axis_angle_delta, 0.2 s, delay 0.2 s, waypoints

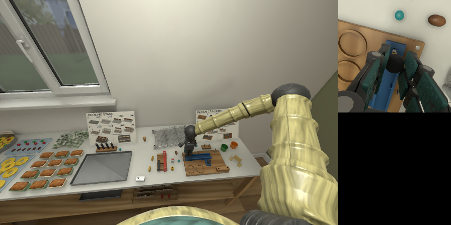R 580 -317 102, 0 -1 -100, 97 -25 0, 24. Base. Camera 134 -27 869, 77 -24 -60, -30 -95 0

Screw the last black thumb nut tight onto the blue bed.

position: 0.0 -0.1 -0.4; rotation: 0.02 0.01 1.00 2.0; gripper: 1.9
base: 0.0 0.0 0.0
